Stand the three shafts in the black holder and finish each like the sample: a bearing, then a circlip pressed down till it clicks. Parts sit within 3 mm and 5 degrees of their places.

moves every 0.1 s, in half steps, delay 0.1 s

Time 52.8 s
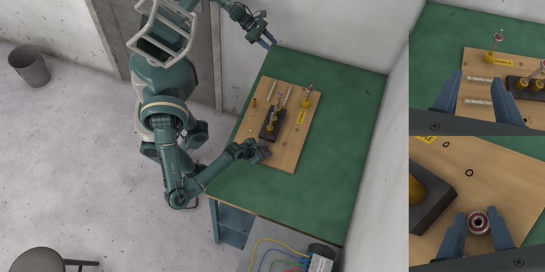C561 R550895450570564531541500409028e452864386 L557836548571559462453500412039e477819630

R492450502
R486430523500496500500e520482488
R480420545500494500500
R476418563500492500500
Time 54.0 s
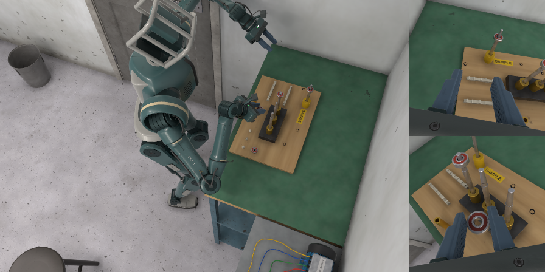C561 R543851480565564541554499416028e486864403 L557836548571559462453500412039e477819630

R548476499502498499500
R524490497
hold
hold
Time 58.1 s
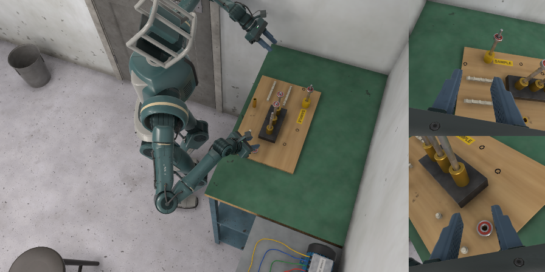C561 R534879451564564543556499417038e442856379 L557836548571559462453500412039e477819630

R505522505
hold
R500500500
hold
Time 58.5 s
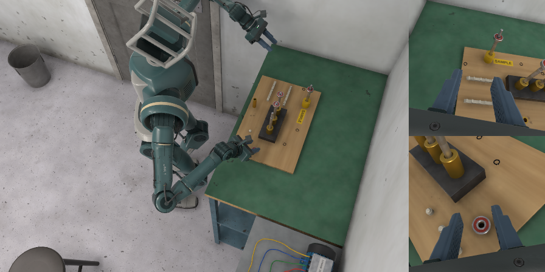C561 R535885452564564543556499417038e441859381 L557836548571559462453500412039e477819630

R500502500
R502514501
R503528503
R505536505
R505534505
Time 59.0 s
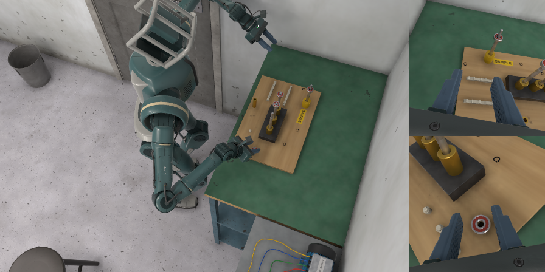C561 R535888452564564543556499417038e440860382 L557836548571559462453500412039e477819630

R505526503
R502518501
hold
R500504500
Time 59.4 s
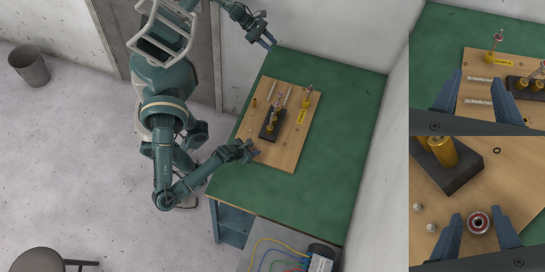C561 R536894453564564543556499417038e440863385 L557836548571559462453500412039e477819630

hold
R500500500
R500498500500500500461
hold
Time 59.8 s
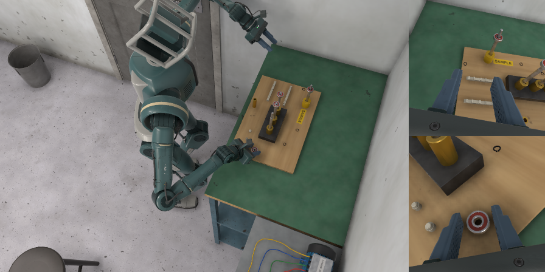C561 R536895453564564543556499417038e440863385 L557836548571559462453500412039e477819630

R500500500
hold
R500496500
R496478499
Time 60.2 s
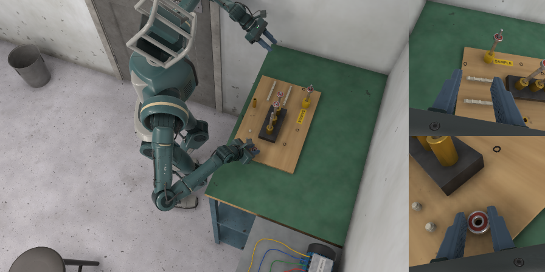C561 R536895453564564543556499417028e440863385 L557836548571559462453500412039e477819630

R495452497
R499426504500502500500
R508408514e543490492
R517402522500504500500e565498500
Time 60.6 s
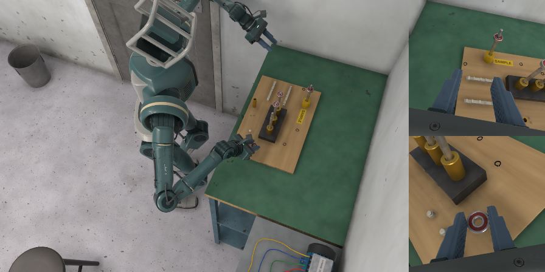C561 R536882453564564542556499417028e442861383 L557836548571559462453500412039e477819630

R520400528500504500500e580506513
R521400531500504500500
R524404535500504500500
R530416541500506500500
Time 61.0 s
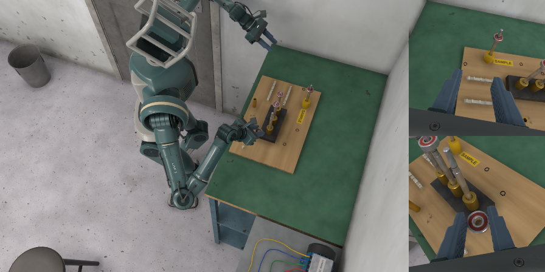C561 R540861459565564540553499415028e459861385 L557836548571559462453500412039e477819630

R534426547502508499500
R530444539
R521464529500504500500
R510482514
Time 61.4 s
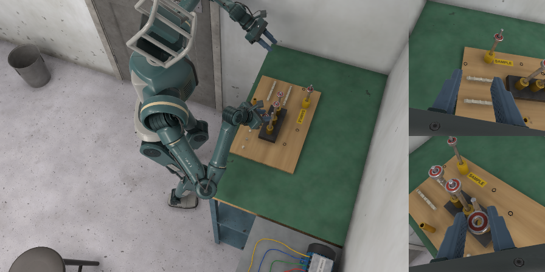C561 R546847468567564538549500413028e481861395 L557836548571559462453500412039e477819630

hold
R500500500
hold
R503500503
R517502510
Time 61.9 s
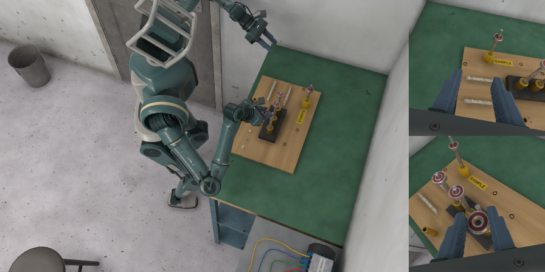C561 R547845469567564537549500413028e485860398 L557836548571559462453500412039e477819630

R532502516
R530504517
R522506512
R512510505
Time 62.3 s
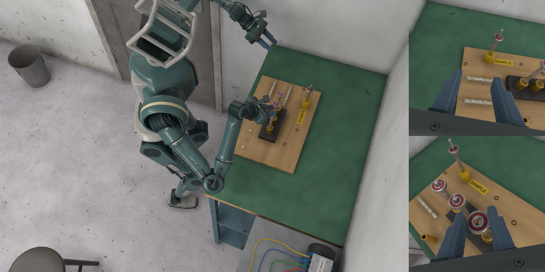C561 R552846472567564537549500413028e489860401 L557836548571559462453500412039e477819630

R502512501
R500516500
R500520500
R500522500
